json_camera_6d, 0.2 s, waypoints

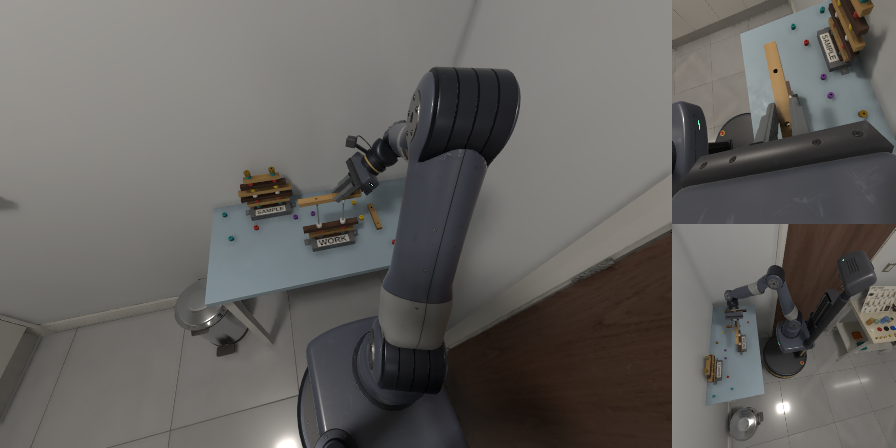R 4 -85 701, -69 56 47, -23 -78 59, 19. Base. Head -14 53. Camera 720, 0 -61 -79
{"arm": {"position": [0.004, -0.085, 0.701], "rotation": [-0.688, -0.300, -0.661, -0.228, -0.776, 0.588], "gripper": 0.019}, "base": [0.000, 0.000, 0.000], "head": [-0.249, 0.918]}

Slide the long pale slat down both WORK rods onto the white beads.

{"arm": {"position": [0.005, -0.075, 0.713], "rotation": [-0.685, -0.303, -0.662, -0.227, -0.776, 0.589], "gripper": 0.000}, "base": [0.000, 0.000, 0.001], "head": [-0.248, 0.918]}
